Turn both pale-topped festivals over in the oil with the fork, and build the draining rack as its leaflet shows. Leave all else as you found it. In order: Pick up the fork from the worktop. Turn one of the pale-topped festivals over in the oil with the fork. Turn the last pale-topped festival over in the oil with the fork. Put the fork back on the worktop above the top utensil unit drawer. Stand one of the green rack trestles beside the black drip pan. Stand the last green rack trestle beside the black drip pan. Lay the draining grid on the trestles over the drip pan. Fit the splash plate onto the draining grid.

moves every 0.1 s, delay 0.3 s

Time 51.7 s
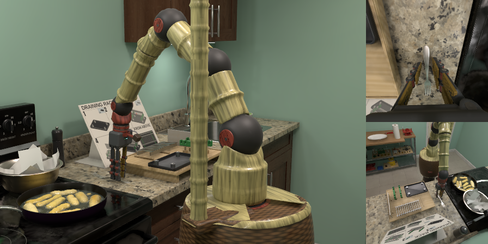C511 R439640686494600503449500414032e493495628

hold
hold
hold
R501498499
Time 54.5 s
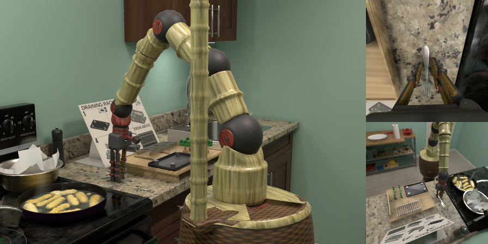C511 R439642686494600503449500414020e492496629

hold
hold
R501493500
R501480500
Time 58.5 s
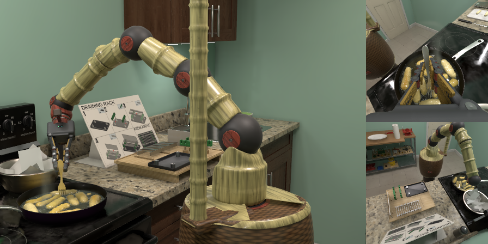C511 R402610611517559421402505483013e466510618

R501506503503500501500
R501505501505500502500
R501505500507500502500
R501504499509500503500
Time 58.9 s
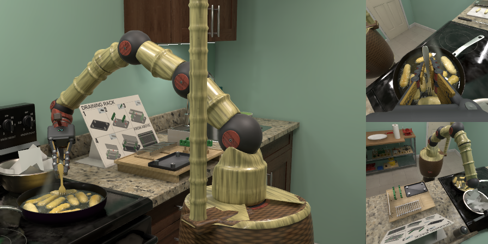C511 R402613613516561422402505483013e465512620

R502505499511499503500
R503506497512499503500
R502507495513500503500
R503508494514500504500
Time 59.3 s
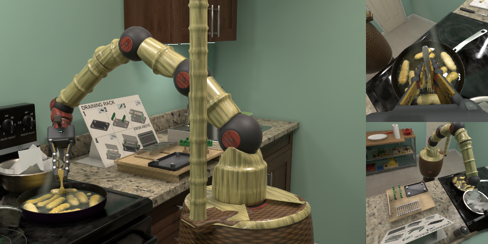C511 R402616613515570430401504483013e467508616

R503507494515500504500
R503505494514500504500
R503504494513500503500
R503504495512500503500
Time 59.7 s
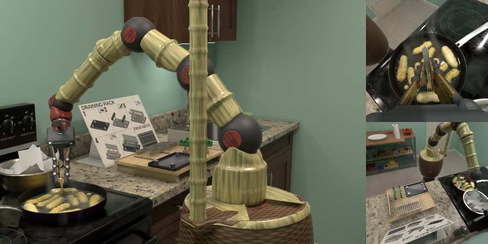C511 R402621611511583445401503484013e470500609

R502502495511500503500
R502499495510500503500
R502496495508500502500
R503492494506501501500
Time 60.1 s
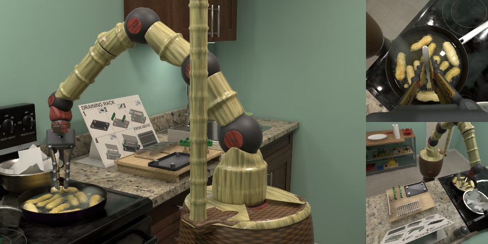C511 R403623608508591460401501484013e474495602

R504490492
R506490488
R507492484499500500500
R508493482498501500500
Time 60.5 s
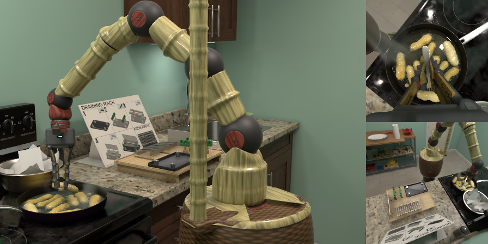C511 R403621606506595469401501485013e477490597

R507492482496501499500
R505489487493501498500
R504488493490500498500
R501489503486500497500
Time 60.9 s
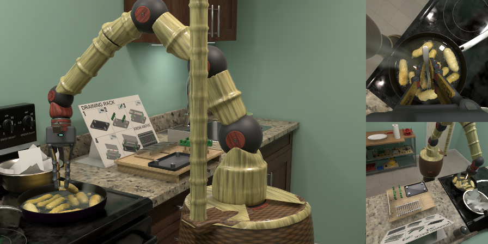C511 R406619599506594466401501486013e479488594

R500490509483500496500
R498489514482500496500
R498488514482500496500
R498486514483500496500
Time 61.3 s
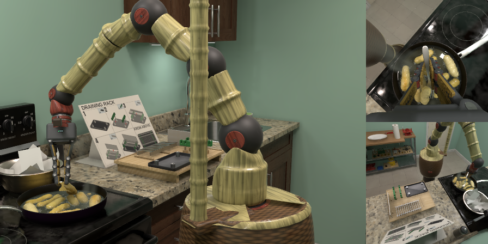C511 R406615599510586450401503486013e476491600

R499487514483500496500
R499488515484500497500
R500490514487500497500
R500492508
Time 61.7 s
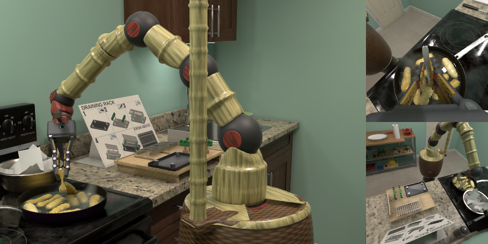C511 R404610605514570430401505485013e471501611

R502495501500500500500
R503496496508500502500
R503497494514500504500
R503497492516500504500
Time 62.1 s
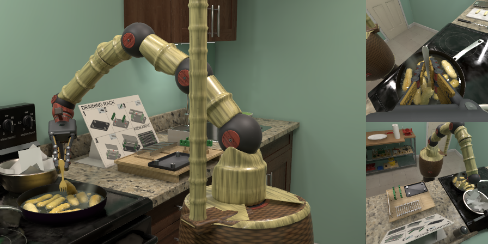C511 R404607609515562423401505485013e469506616

R503498492514500503500
R502499495509500502500
R501499498504500501500
hold
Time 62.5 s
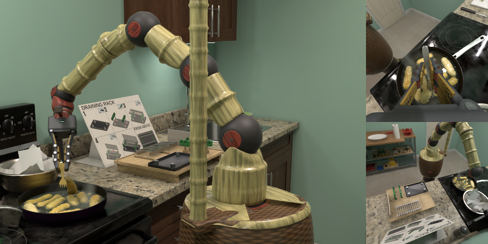C511 R405607606512576436401504486013e474496608

hold
hold
hold
hold
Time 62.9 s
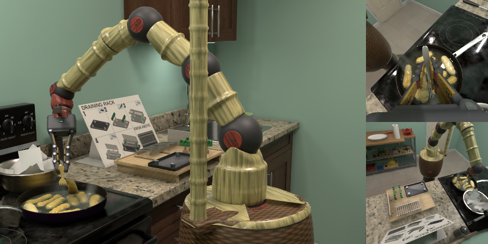C511 R404608605512578439401504486013e475495606

hold
R502498500
hold
hold
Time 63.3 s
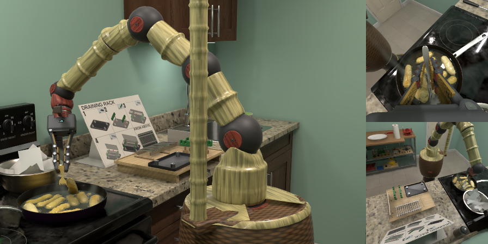C511 R405607605512578439401503486013e475495606

hold
hold
hold
hold
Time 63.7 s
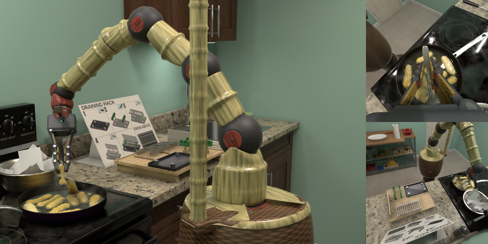C511 R405607605512578439401503486013e475495606

hold
hold
R506492500499496499500
R511487500498492498500
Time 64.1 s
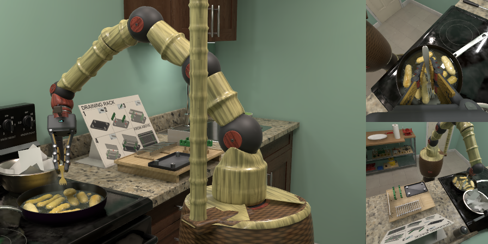C511 R405607605512578439401504486013e475495606

R514487500497490498500
R516490500497490498500
R518493500497490498500
R518495500497490499500
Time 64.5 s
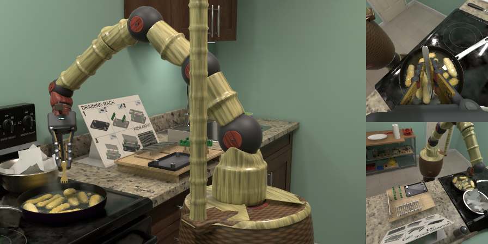C511 R408604605518577439403505477013e475495606

R519496500498489499500
R519496501498489499500
R518495501498489498500
R517496501498490498500
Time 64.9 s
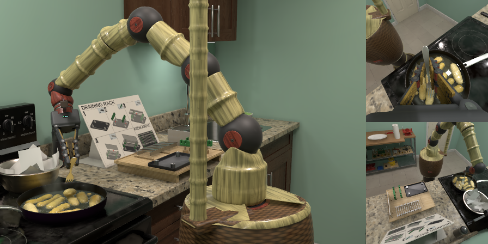C511 R415602606529574439407505463013e475495606

R517496501498490498500
R518496501498490499500
R517498502498489499500
R515502502498489498500
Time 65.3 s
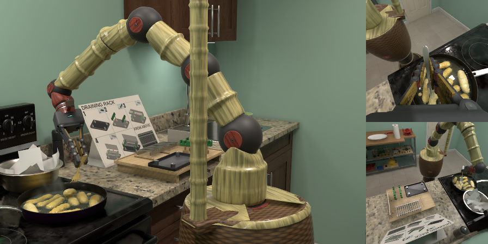C511 R421601606539571442414506449013e474495606

R512508502498489498500
R508513502498489498500
R504513502498491498500
R500510501499494499500
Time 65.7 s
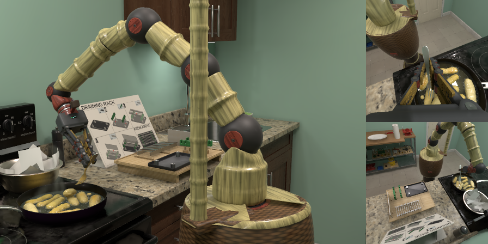C511 R427603607549569447423506436013e472497605

R496505501500497500500
R493500500
R490498499
R489498499
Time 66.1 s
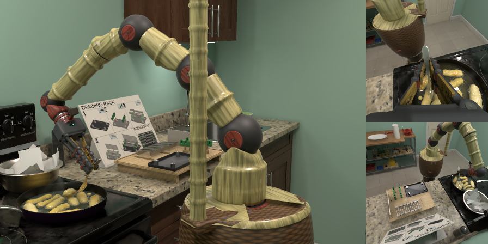C511 R427608608556566450430506429013e468502605

R490499500500502500500
R490499501500504501500
R490499501500505501500
R489498501500505501500
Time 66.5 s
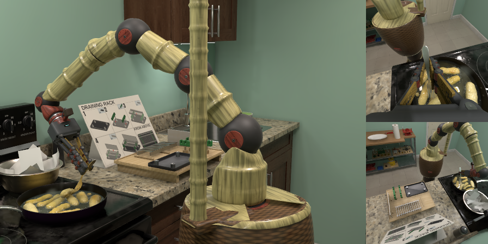C511 R422607608555567450429506430013e465504606

R489498501500505500500
R489498501500506500500
R489498501500508500500
R489498501500510501500
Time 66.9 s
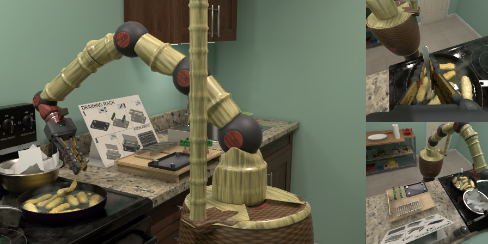C511 R417608609552567446424506435013e463507607

R488498502499511501500
R487498503500512500500
R487499503500512500500
R487499504499512500500
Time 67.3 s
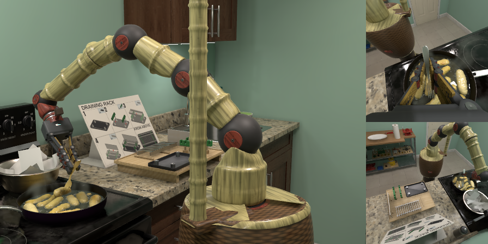C511 R411607609544567440417505445013e463508610

R488498506498512500500
R489498507497512499500
R492495504496511499500
R495493500496510499500
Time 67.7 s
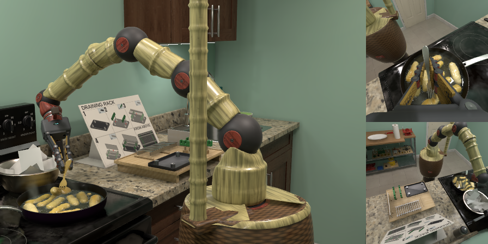C511 R405608611533566432408506460013e463511614

R500493494501508500500
R505496489506506502500
R507498487510505503500
R507499488512505503500
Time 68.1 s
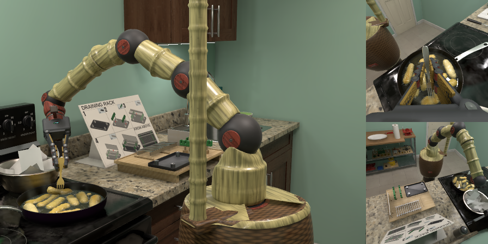C511 R402606612524563426404506474013e465510616

R506500490512505503500
R505501492510504503500
R503500495506502502500
R502499498503501501500
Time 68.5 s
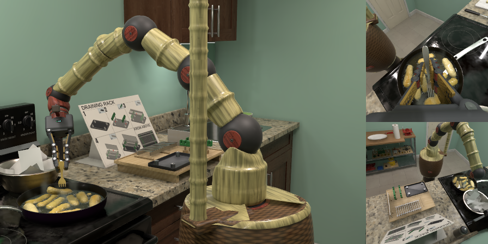C511 R404607607516575435402506482013e472499609

hold
hold
R502498499
hold
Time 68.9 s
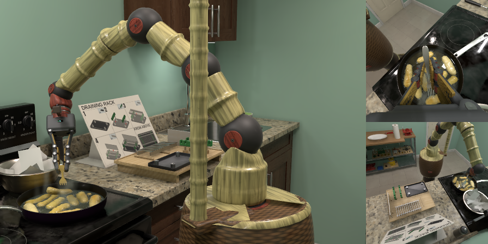C511 R405607606513579440401505484013e474496606

hold
hold
R501494501499496500500
R501490503498491500500
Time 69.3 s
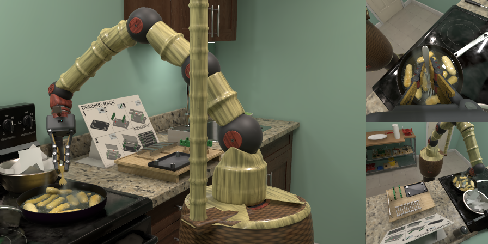C511 R405607605514579440401505484013e474496606

R500490503498488499500
R500492503498488499500
R499494502498488499500
R500495502498488499500
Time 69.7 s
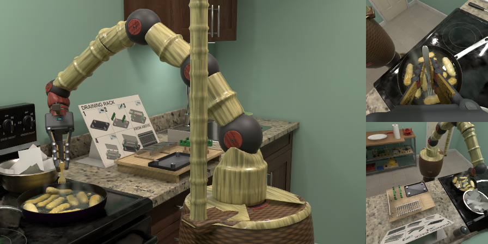C511 R404605606520577440404505474013e472498607

R500496501498488499500
R499496502499488500500
R499497502499488500500
R499497502499488499500
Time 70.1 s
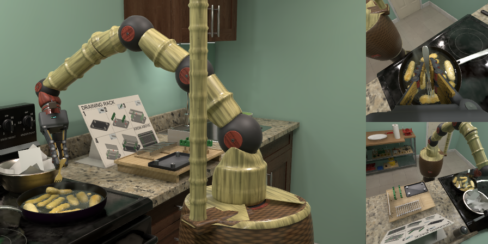C511 R403603608532575442410505458013e467503607

R499499501499488499500
R498500500499488499500
R498500500499488499500
R498500500499488499500
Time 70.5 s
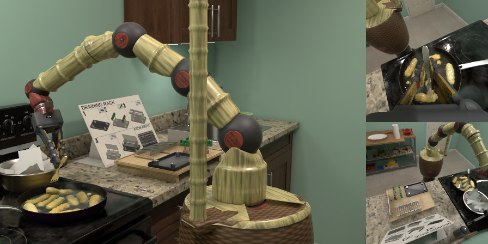C511 R402603609542574447418505442013e462508606

R498500501499488499500
R499500501499489499500
R499499500
R501499500500497500500
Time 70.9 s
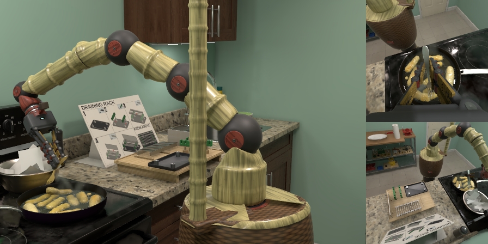C511 R400604609552572454430505429013e456514605

hold
hold
hold
R497503502499498498500
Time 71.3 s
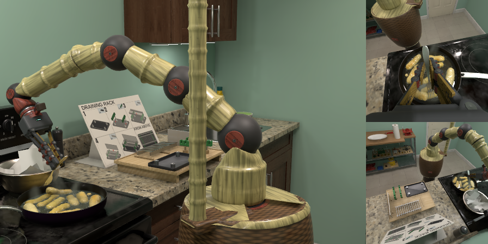C511 R400604609555572457435505424013e454516604

R493507505497497496500
R493508506496498495500
R496505506497501497500
R500502505499504498500
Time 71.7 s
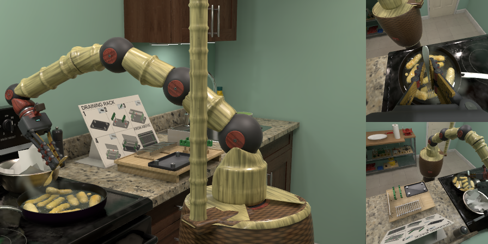C511 R398606610558570457437506423013e451521605

R503499503499506499500
R503499503499507500500
R501500503500507500500
R501501503500507500500
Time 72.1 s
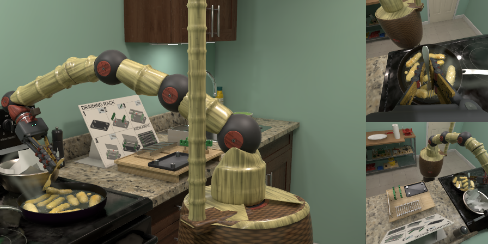C511 R396608613559566453434506425013e449527608

R502502502500507500500
R503501502500507500500
R504500503500507500500
R504499502500507500500
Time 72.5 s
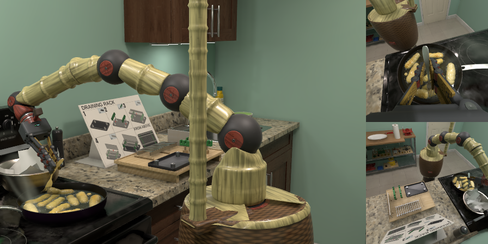C511 R396609614554565447426506433013e451527611

R503499502500506500500
R503497500
R504494497500499501500
R506492493502497502500
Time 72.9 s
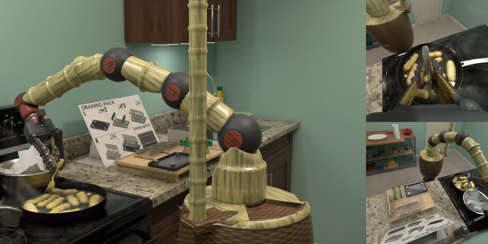C511 R397609615548565442420506440013e453525613

R508491490504497503500
R511490487505498504500
R512490487505498505500
R509492492504499504500
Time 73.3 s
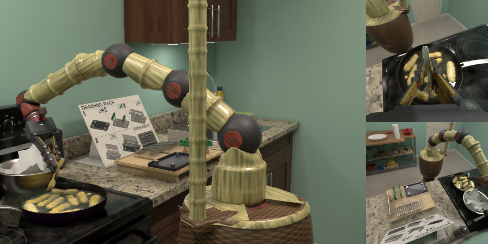C511 R399608613548568445421506438013e455520610

R505495497
hold
R501498500500499500500
R501498499
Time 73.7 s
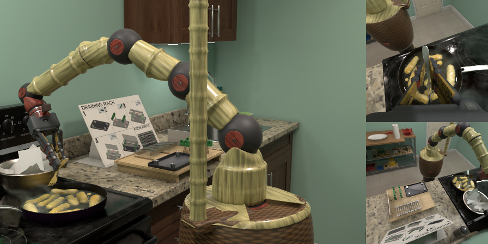C511 R402605609546573449422505437013e459511606

hold
hold
hold
R506497498500492500500
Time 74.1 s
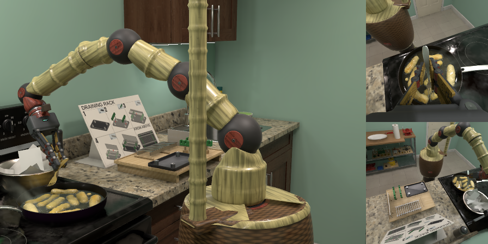C511 R402605609546573450423505437013e459511606

R510495495500483500500
R513493492501475500500
R514492493501471500500
R513492494501468500500
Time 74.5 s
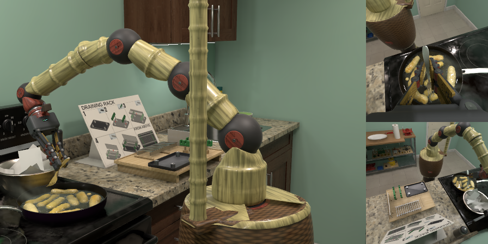C511 R403605608551573455430505428013e458511604

R511493496501467500500
R507495497501467500500
R505498497500467500500
R502501497500467500500
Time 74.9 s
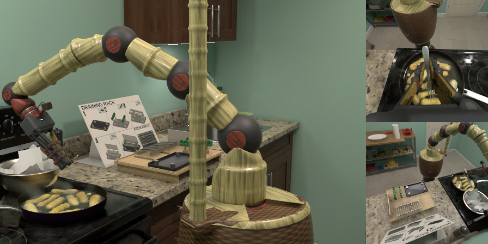C511 R408602606565574482467505406013e457508593

R500503497501467501500
R498503496501469501500
R496502496500472501500
R496501497500478500500
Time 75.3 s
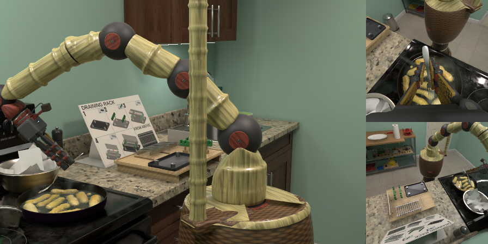C511 R408603605566574513514505401013e457506582

R496501498500484500500
R498500499500491501500
R500499499500496501500
hold
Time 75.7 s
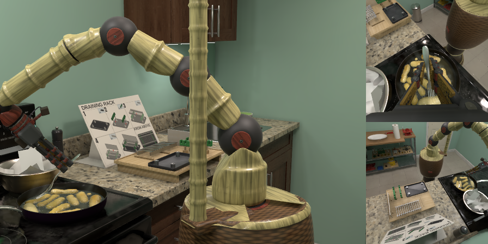C511 R406605604558574534545505411013e459503575

hold
hold
R499502503502500497500
R497507506504500494500
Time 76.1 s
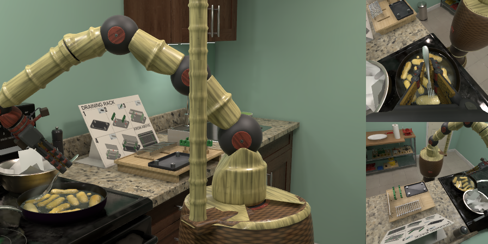C511 R406605604557574536548506413013e459502574

R495511506504500493500
R495510504504500494500
R497509501503500496500
R499509499502500497500
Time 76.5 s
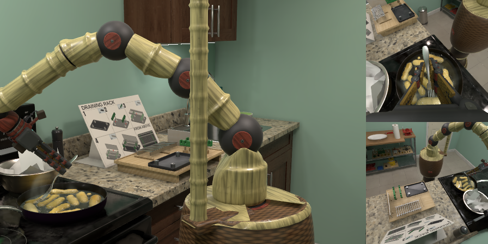C511 R404608606561569539549505413013e454509574

R500509498501500499500
R498508497
R497506497500500502500
R497504497499500502500
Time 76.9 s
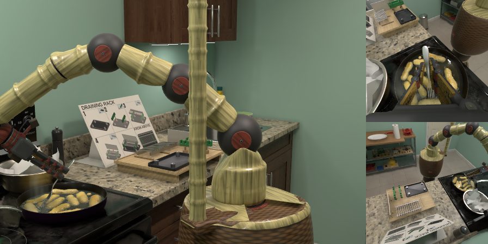C511 R402612606565564541549506413013e450515574

R497502496498500503500
R496501496498500503500
R496499496498500503500
R496500496
